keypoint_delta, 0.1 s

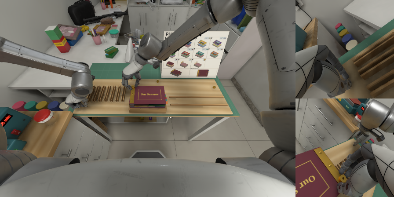R -85 424 383, 0 100 1, -93 1 -37, 20, tips 16 33 134, 26 68 135, 7 69 136, -11 43 70. L -385 513 305, 0 100 1, 100 0 0, 0, tips 17 -42 133, 18 -61 134, 7 -47 79, -11 -44 69. Base. Head 0 55. Camera 537, 0 82 57, 100 0 0

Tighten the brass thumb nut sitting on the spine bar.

R498501502491499519511499478t500500500m500500500r500500500 L500506500504500500495500500t499505501i499496501m500500500r500500500 B500500500 E500500
